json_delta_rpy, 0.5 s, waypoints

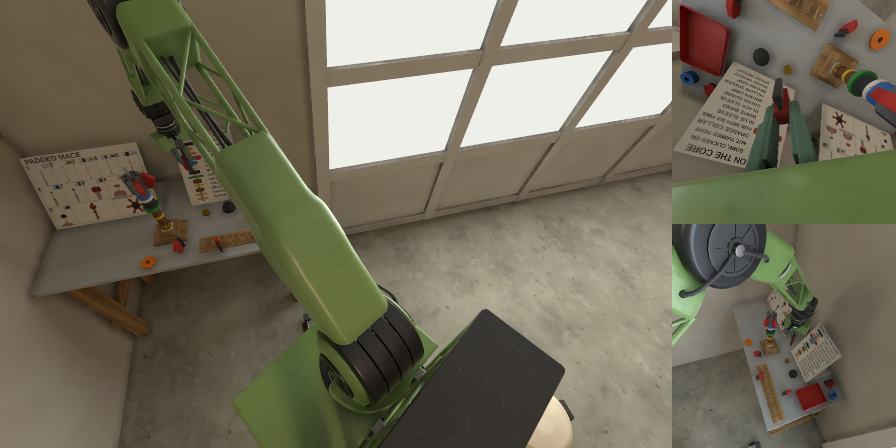R 983 -65 306, 1 0 -100, -17 99 0, 15. Base. Camera -7 143 1066, 43 -42 -80, -70 -71 0

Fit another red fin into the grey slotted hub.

{"arm": {"position": {"x": 70.7, "y": 171.8, "z": 73.2}, "rotation": {"roll": -0.3, "pitch": 0.6, "yaw": -10.1}, "grip": 0.07}, "base": {"forward": -0.1, "left": 0.0, "turn_left": 0.0}}
